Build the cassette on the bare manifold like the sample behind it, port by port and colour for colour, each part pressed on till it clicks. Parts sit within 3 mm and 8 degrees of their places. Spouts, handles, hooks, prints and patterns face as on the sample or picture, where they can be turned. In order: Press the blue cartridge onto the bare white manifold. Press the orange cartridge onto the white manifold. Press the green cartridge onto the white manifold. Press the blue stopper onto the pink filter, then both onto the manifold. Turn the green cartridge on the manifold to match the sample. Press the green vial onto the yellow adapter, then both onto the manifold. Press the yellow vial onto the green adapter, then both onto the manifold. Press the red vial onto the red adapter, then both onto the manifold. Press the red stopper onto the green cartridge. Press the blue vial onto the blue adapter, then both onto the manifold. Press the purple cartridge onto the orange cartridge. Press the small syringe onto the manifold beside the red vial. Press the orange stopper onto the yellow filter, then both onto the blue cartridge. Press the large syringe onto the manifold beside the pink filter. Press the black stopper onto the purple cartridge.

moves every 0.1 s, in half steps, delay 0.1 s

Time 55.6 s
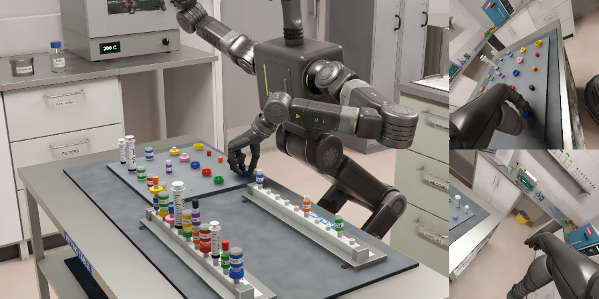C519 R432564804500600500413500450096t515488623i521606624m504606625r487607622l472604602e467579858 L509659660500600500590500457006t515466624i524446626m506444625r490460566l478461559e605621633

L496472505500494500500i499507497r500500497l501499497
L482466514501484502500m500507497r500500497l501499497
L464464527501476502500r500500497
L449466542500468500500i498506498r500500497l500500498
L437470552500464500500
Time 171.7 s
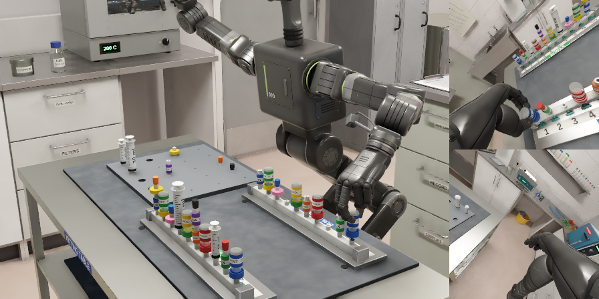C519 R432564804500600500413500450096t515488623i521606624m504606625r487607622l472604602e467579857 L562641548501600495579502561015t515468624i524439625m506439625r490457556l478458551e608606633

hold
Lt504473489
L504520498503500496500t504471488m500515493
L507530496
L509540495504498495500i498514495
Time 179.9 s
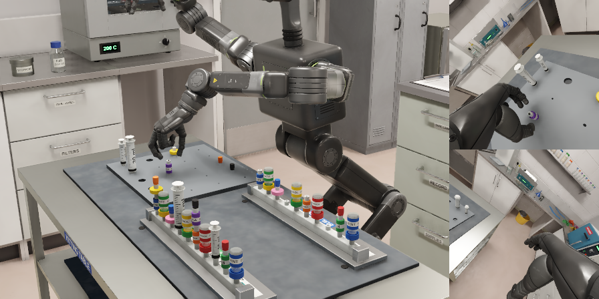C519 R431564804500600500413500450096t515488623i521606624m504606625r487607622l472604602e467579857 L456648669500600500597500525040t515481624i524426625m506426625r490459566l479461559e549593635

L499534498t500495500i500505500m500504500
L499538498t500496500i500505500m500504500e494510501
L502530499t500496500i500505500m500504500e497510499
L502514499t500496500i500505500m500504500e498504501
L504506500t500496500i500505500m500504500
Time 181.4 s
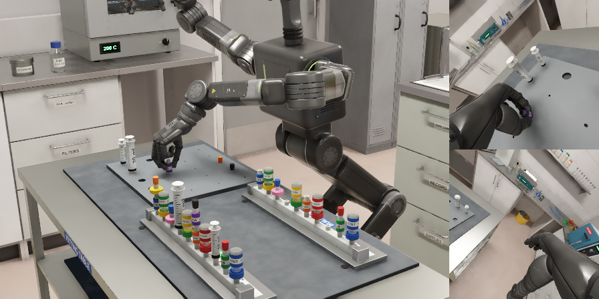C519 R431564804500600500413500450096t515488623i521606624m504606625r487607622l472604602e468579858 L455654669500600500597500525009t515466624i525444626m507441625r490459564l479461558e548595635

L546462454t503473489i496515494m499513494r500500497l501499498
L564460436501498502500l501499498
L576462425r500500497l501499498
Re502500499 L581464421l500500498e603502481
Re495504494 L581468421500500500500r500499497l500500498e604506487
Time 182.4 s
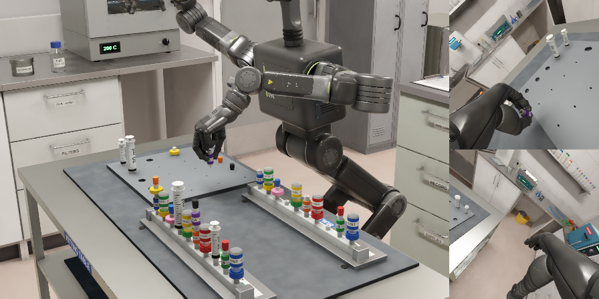C519 R432564804500600500413500450096t515488623i521606624m504606625r487607622l472604602e467579857 L488639637498600500597502526007t515465624i525445626m506441625r490458557l478459552e590598629

L580478419
L580478419500498500500
L581478421
L582478420498500501500
L580480419498500501500
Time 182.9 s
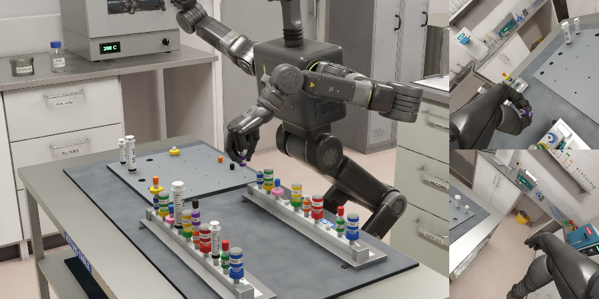C519 R432564803500600500413500450096t515488623i521606624m504606625r487607622l472604602e467579857 L511632614497600501596503526007t515465624i525445626m506441625r490458556l478459551e611606634

L580482419
L582484418500500500500
L582486418
L577490422500500500500
L571494428500498500500
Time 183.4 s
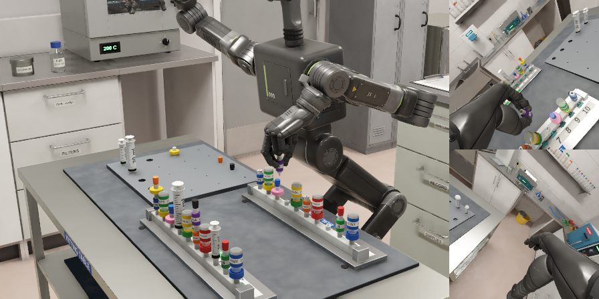C519 R432564803500600500413500450096t515488623i521606624m504606625r487607622l472604602e467579857 L532628593496600500596504526007t515465624i524445626m506441625r490458556l478459551e617609637

L555506445
L537518463498500501500
L520526481
L508526494
L500518500
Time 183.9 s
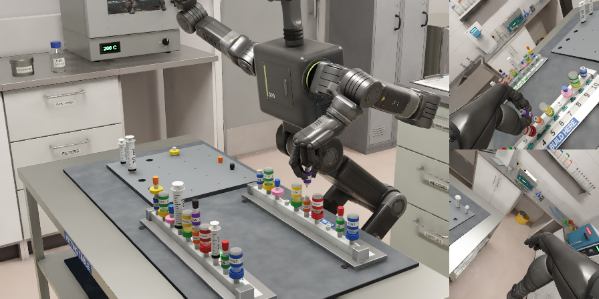C519 R432564803500600500413500450096t515488623i521606624m504606625r487607622l472604602e467579857 L543632582495600500596504527007t515465624i524445626m506441625r490458556l478459551e619610638

hold
hold
hold
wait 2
L495498503i496515493r499499500
hold
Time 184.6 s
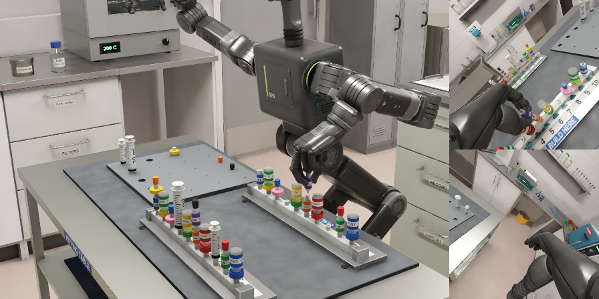C519 R432564803500600500413500450096t515488623i521606624m504606625r487607622l472604602e467579857 L543634582495600500596504527007t515466624i524445626m506441625r490457556l478459551e620610639

hold
hold
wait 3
L499502503500496500500
L499506503501494497500
L499506503
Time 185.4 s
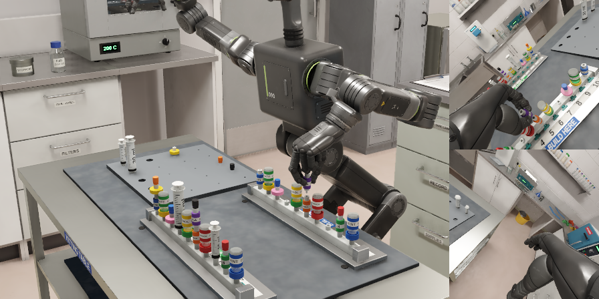C519 R432564803500600500413500450096t515488623i521606624m504606625r487607622l472604602e467579857 L542635582496600500596504529007t515466624i524445626m506441625r489457556l478459551e620610639

L498506501
L498506501
L501506502
L503514501
L504522498502500499500
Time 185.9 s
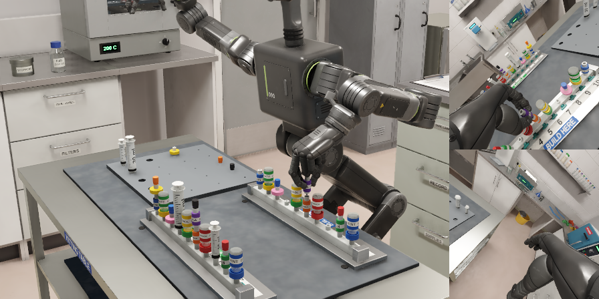C519 R432564804500600500413500450096t515488623i521606624m504606625r487607622l472604602e467579857 L542637583496600500596504529007t515466624i524445625m506441625r489457556l478459551e620611639

L504522498t504470487i496516493m500514493
hold
Li495516493
hold
hold
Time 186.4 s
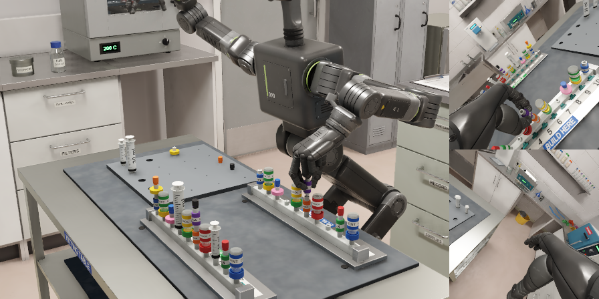C519 R432564804500600500413500450096t515488623i521606624m504606625r487607622l472604602e467579857 L542637582496600500596504529007t515466624i525446625m507441624r489457556l478459551e620611639

L504526498502500495500
L504534495
L504540495
L506542495504500495500
L506536495
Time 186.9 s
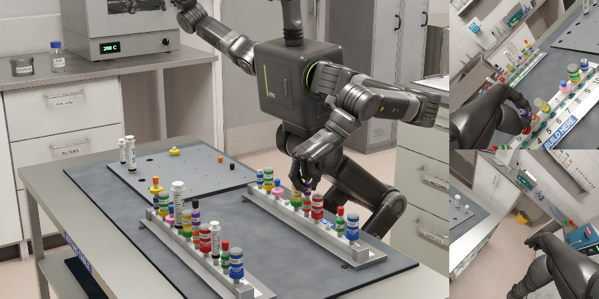C519 R432564805500600500413500450096t515488623i521606624m504606625r487607622l472604602e467579857 L542639583496600500596504529007t514465624i524446625m507441624r489457556l478459551e620611639

hold
hold
L503524496501500497500
L502514499499500498500
L500504500500500500500
L498494501
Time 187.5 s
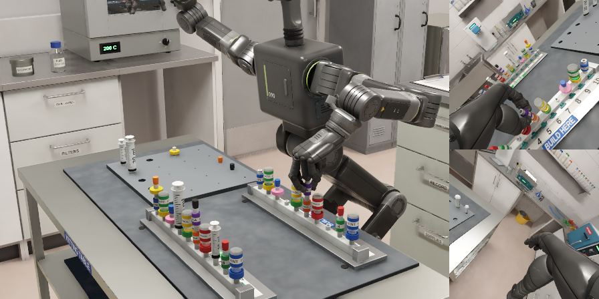C519 R432564804500600500413500450096t515488623i521606624m504606625r487607622l472604602e467579857 L542639583496600500596504529007t514465624i524446626m507441625r489457556l478459551e621611639

L498494501
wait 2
Lt503477491i497512495m499511495
Lt501492498i499504499m499504499
L498498501t500501500i500499500m500499500
Lt500501500
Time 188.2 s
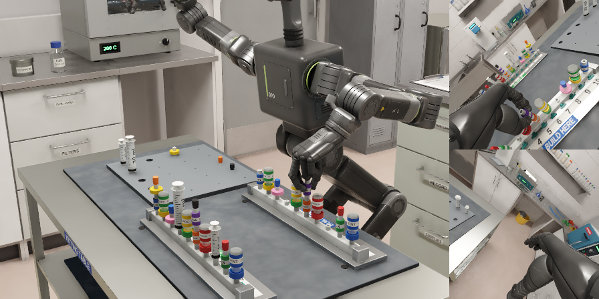C519 R432563803500600500413500450096t515488623i521606624m504606625r487607622l472604602e467579857 L542638582496600500596504529009t514466624i525445626m506440625r489457556l478459551e621611639

Lt500501500i499498500m501498500
L500496500t500502500i499498500m500498500
L501486502t500505500i500493500m500494500r500501501l500501501
L499472503t501510499i500486499m500488499r500500503l501502503
L497454504500498500500t501513500i499483499m500485500r500502506l501502505
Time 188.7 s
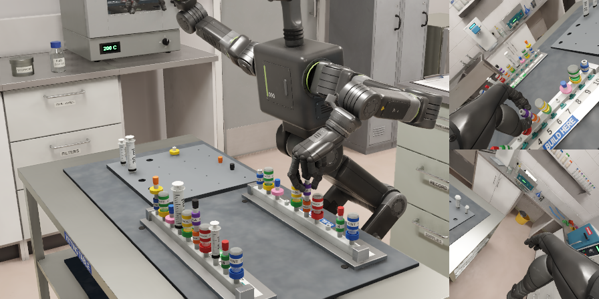C519 R432564803500600500413500450096t515488623i521606624m504606625r487607622l472604602e467579857 L542637582496600500596504529016t514470625i524440626m507436625r490457557l478459551e621611639

L490444507500496500500t501509500m499491500r500501503
L471446526499492498500i500495500m499498500r501503504
L448456547499490498500r500502503l500500502
L429468563499488498500m500501500r500500504
L419478571502486499500r500500502l500500502
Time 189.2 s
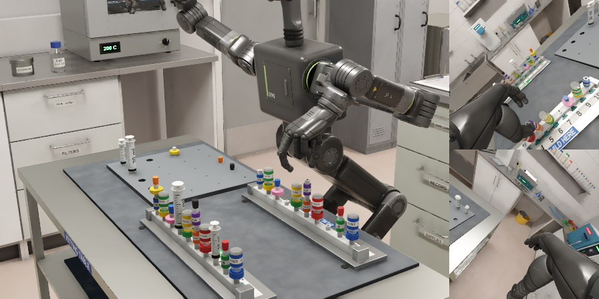C519 R432564803500600500413500450096t515488623i521606624m504606625r487607622l472604602e467579857 L535625589496600500594503535042t515482624i524424625m506424625r490461564l479461557e616608637

L415486575502486499500r500500502
L414488578500486500500r500500501l501500502
L414492578500486500500
L414494578502484499500e446474483
Re505496504 L415498575502484499500e440468484
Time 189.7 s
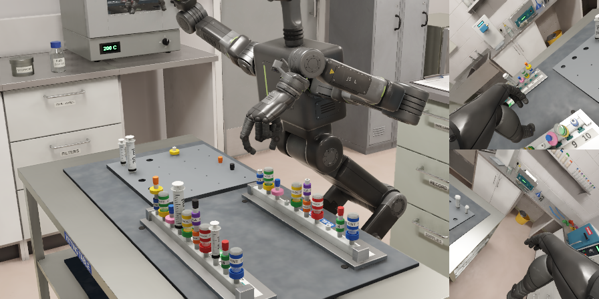C519 R432564803500600500413500450096t515488623i521606624m504606625r487607622l472604602e467579857 L513622608497600500589503546042t515482624i524425625m506424625r490460566l479461560e605604632

L413498576500486500500
L415500575500486500500
L415498575500486500500
L415502575500484500500e406466496
L416504577500484500500e404462502
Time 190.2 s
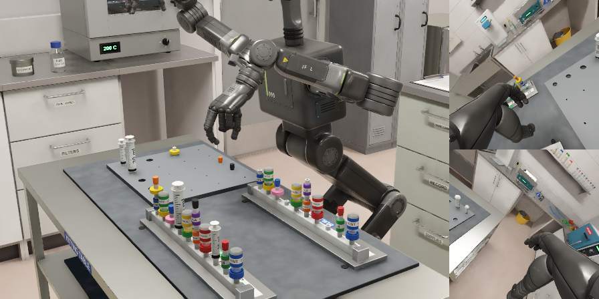C519 R432564803500600500413500450096t515488623i521606624m504606625r487607622l472604602e468579858 L491622627498600499582502557042t515482624i524425625m506424625r490460566l479461560e585596629

L418502576500486500500
L416502577502486499500
L417506574502486499500
L417506574500486500500
L417506574500486500500e392478539
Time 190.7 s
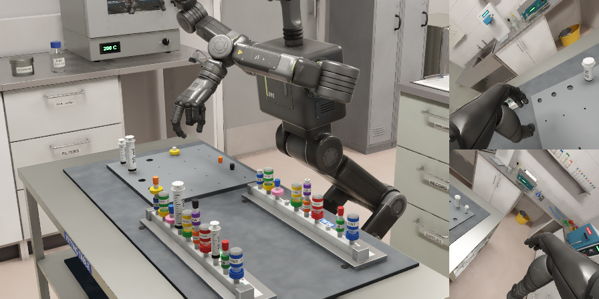C519 R432564804500600500413500450096t515488623i521606624m504606625r487607622l472604602e468579858 L469623646499600500574501568042t515482624i524425625m506424625r490460566l479461560e557589634

L417508574500484500500e392480548
L418508576500484500500e396484556
L419510575500486500500e398490564
L418510573500486500500e403494570
L420512572500486500500e408498579
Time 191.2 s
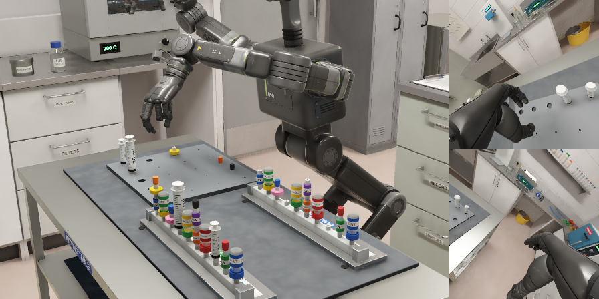C519 R431564804500600500413500450096t515488623i521606624m504606625r487607622l472604602e467579858 L449625664500600500565500576042t515482624i524425625m506424625r490460566l479461560e535585645

L418512573501486502500e411502586
L420516572501486502500
L425518568500486500500
L434520561498488501500
L451524545499490503500
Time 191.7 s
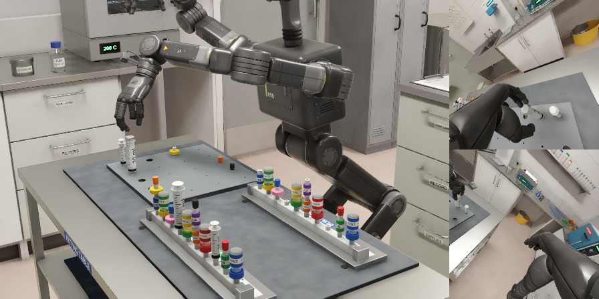C519 R431564804500600500413500450096t515488623i521606624m504606625r487607622l472604602e467579858 L426630684501600500554499584042t515482624i524425625m506424625r490460566l479461560e510588672

L471528526499494503500
L488528511
L499522503e491526505
L504512498
hold
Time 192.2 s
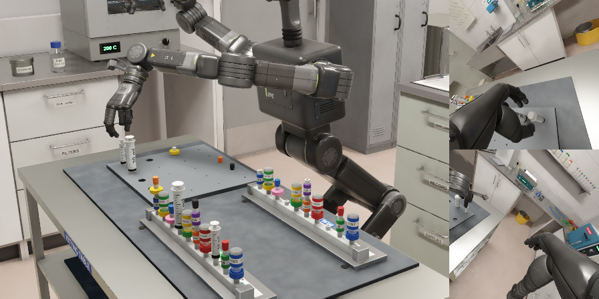C519 R432564804500600500413500450096t515488623i521606624m504606625r487607622l472604602e467579858 L420637689500600500551500586042t515482624i524425625m506424625r490460566l479461560e505594677

hold
hold
hold
hold
L505498497
L507498496
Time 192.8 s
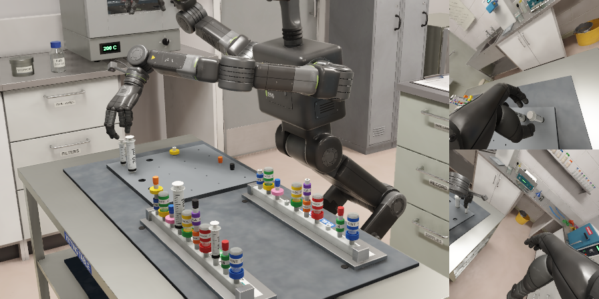C519 R432564804500600500413500450096t515488623i521606624m504606625r487607622l472604602e467579858 L420638689500600500551500586042t515482624i524425625m506424625r490460566l479461560e506594677

hold
hold
hold
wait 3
L502506499t500495500i500505500m500504500
L500518500
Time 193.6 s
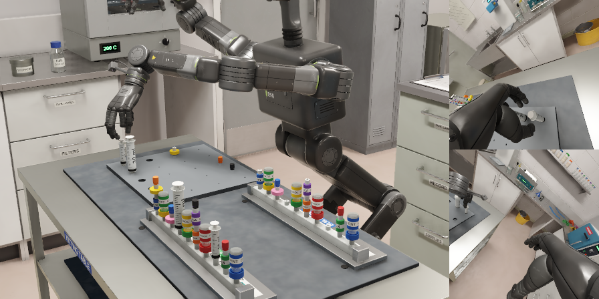C519 R432564804500600500413500450096t515488623i521606624m504606625r487607622l472604602e467579858 L420638689500600500551500586042t515482624i524425625m506425625r490460566l479461560e506594676

L500532500t500495500i500505500m500504500
L499540498t500496500i500505500m500504500
L501540497t500496500i500505500m500504500
L504536498t500496500i500505500m500504500
L504524500t500496500i500505500m500504500
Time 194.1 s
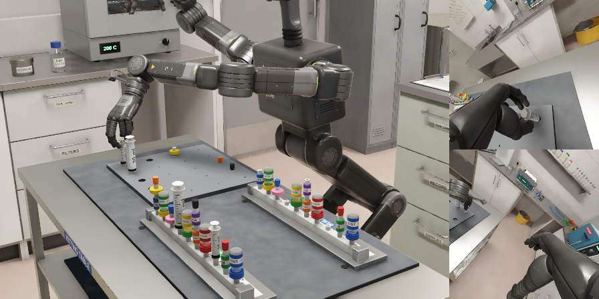C519 R431564804500600500413500450096t515488623i521606624m504606625r487607622l472604602e467579858 L420647689500600500551500586027t515474624i524434625m506432625r490460566l479461560e505599676

L504514500t500496500i500505500m500504500
Lt500495500i500505500m500504500
L502500499t500496500i500505500m500504500
L502498499t500495500i500505500m500504500
Lt499495500i500506500m500504500
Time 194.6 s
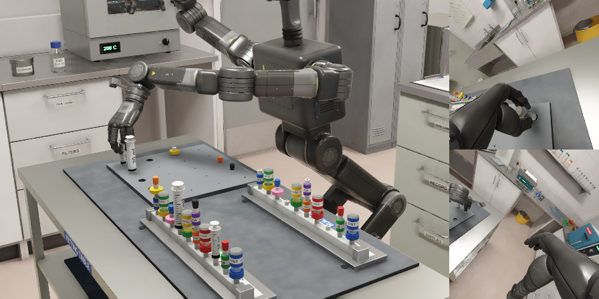C519 R432564804500600500413500450096t515488623i521606624m504606625r487607622l472604602e467579858 L420650689500600500551500586013t516468625i524441626m506438625r490460566l479461560e505601676

Lt500495500i499506500m500504500
Lt500501499i499500499m500505500
Lt500497499i499503499m500501500
L504490498t501487496i499507497m500502498r500500499l500500499
L504478498t502479494i498510497m500505497r500500497l500500497
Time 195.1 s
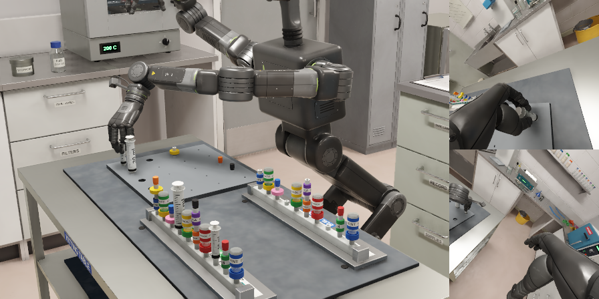C519 R432564804500600500413500450096t515488623i521606624m504606625r487607622l472604602e467579858 L420650689500600500551500586009t515467625i524444626m506442625r490460566l479461560e505601675

L502456499t502481494m500507497
L503430501t502484495r500500497l501500497
L507408496i498510496m499508496r500500497l501499497
L516394487500504500500r500500497
L532396470r500500497l500500498
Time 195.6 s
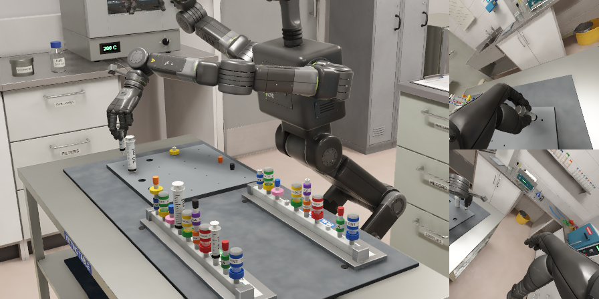C519 R431564804500600500413500450096t515488623i521606624m504606625r487607622l472604602e468579858 L420634688500600500551500586006t515464624i524445626m506441625r490460561l479460555e506592676

L551408454500506500500t502484494m500507497r500500497l500500498
L567426439500506500500t502482494l500500498e552460431
L576440430500506500500r500499498l500499498e562470423
L581452425500504500500t502481493i497510496m500509496e572478421
L582462424500504500500t503478491i497512495m499510495l500499499e574488424
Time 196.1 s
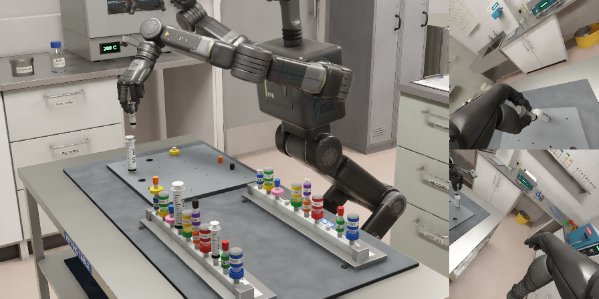C519 R432564804500600500413500450096t515488623i521606624m504606625r487607622l472604602e467579857 L433616676500600499555501584006t515464624i525445626m506441625r490460558l479460552e517584663

L586470422500506500500t502481493i497510496m499509496r499499499l500499499e579494426
L586478422t502484495i497509497m500507497e580502432
L587480420502506499500r500499499e584506437
L587484420500506500500r500498499e587512442
L589490419499506498500t502484494e594512447
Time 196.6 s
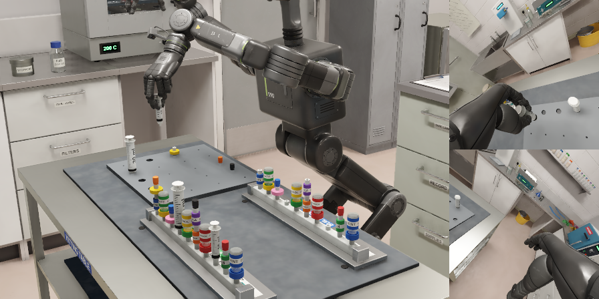C519 R432564804500600500413500450096t515488623i521606624m504606625r487607622l472604602e467579858 L456608655499600500559501581006t515464625i524445626m506441625r490459556l478458551e543584641

L588490421500504500500
L588492421500504500500
L587496420500506500500
L588500417
L587502420499504498500
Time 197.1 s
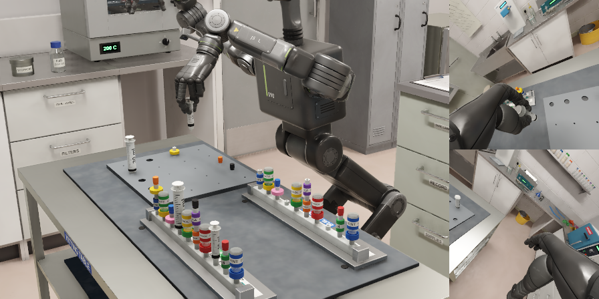C519 R432564804500600500413500450096t515488623i521606624m504606625r487607622l472604602e468579858 L476607636499600499562501578006t515464624i524445626m507441625r490457556l478458551e562588632

L588502421499506498500e592524487
L586502422500506500500e593524493
L587504420500504500500
L587508420500504500500t502483494m499508496
L587508420500506500500t502484494
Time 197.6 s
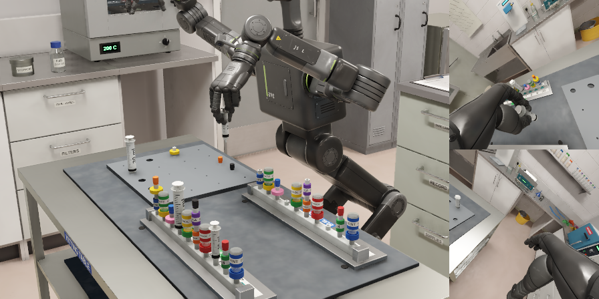C519 R432564804500600500413500450096t515488623i521606624m504606625r487607622l472604602e467579858 L500608614499600499566501575006t515464624i524445626m507441625r490457556l478458551e590597630

L586512422500506500500
L586514422m500507497
L585514421498504501500t502482493i497510496m500508496
L583516421498506501500t502483494i498510496m500508497
L582520424t502481493i498511496m499509496
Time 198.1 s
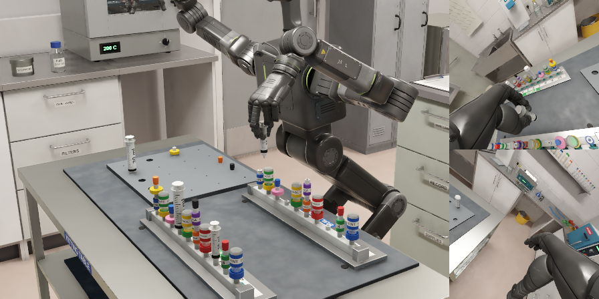C519 R432564803500600500413500450096t515488623i521606624m504606625r487607622l472604602e467579858 L523612593499600499570502572006t515464624i524445626m506442625r490457556l478458551e606604633

L582522424500504500500t503478492i497512495m499510495
L582526424499506498500t503477491
L581530425498506501500
L580536428498506501500
L567542439
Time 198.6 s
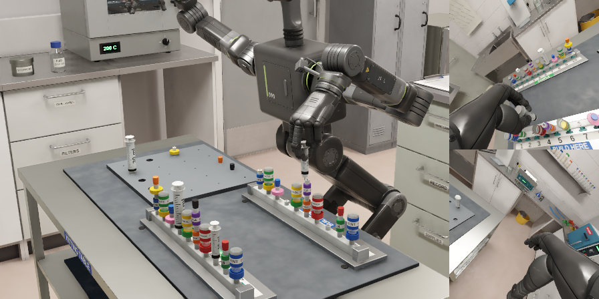C519 R432564803500600500413500450096t515488623i521606624m504606625r487607622l472604602e467579858 L544619574498600499573502568005t515464624i524445626m505442624r490457556l478458551e615607636

L545546457499504498500
L527554475
L511560490t502481493i498510496m500508496
L502556499t502484495i498509497m500507497
L499540503
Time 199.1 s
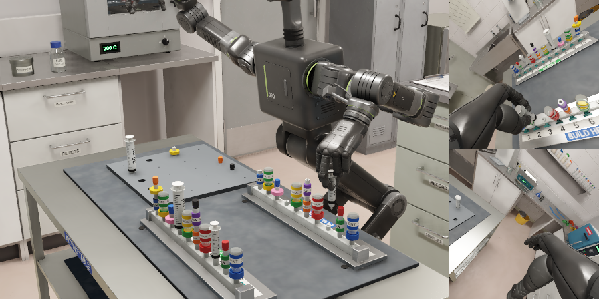C519 R432564803500600500413500450096t515488623i521606624m504606625r487607622l472604602e467579858 L553633565499600499575501567006t515464624i524446626m505442625r490457556l478458551e619609638

L499522503
L499508503
hold
hold
hold
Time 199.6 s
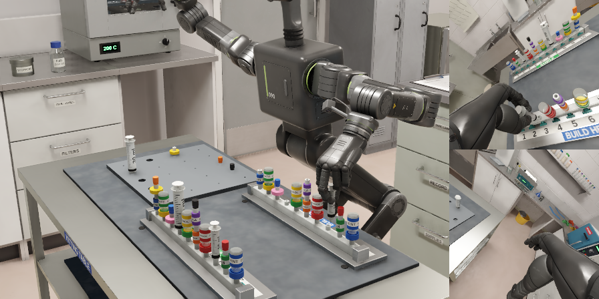C519 R432564803500600500413500450096t515488623i521606624m504606625r487607622l472604602e467579858 L553638565499600499575502567006t514464625i524445626m505442625r490457556l478458551e620609639

hold
hold
L495496503
hold
hold
L498498501
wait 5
L499502503505502504500
L498504501507502505500
